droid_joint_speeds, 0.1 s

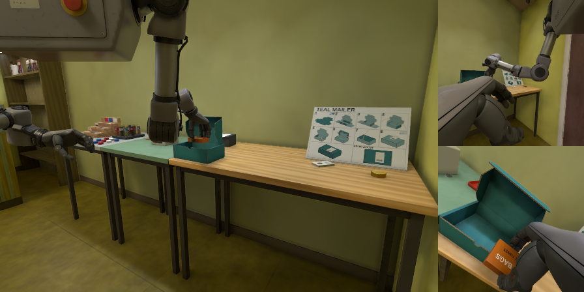R joints 9 -7 98 -31 -78 40, 505 -296 911, 0 0 -100, 75 -67 -1, 49, tips 15 13 124, 23 77 126, 5 77 126, -13 77 122, -33 73 109. L joints -22 25 120 100 -84 -40, 213 121 933, -47 -64 -61, -48 76 -44, 48, tips 15 -16 124, 23 -79 125, 5 -78 125, -14 -79 122, -35 -79 109. Torso joints 692. Base. Camera -602 -261 1110, 97 -12 -21, -13 -99 -2

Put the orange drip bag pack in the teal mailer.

[0.22, 0.07, -0.36, 0.05, 0.10, 0.10, 0.65, 0.000, 0.000, 0.000, 0.000, 0.000, 0.000, 0.000, 0.000, 0.000, 0.000, 0.000, 0.000, 0.000, 0.000, 0.000, -0.01, 0.00, 0.01, 0.00, 0.00, 0.00, 0.50, 0.000, 0.000, 0.000, 0.000, 0.000, 0.000, 0.000, 0.000, 0.000, 0.000, 0.000, 0.000, 0.000, 0.000, 0.000, 0.000, 0.000, 0.000, 0.00]
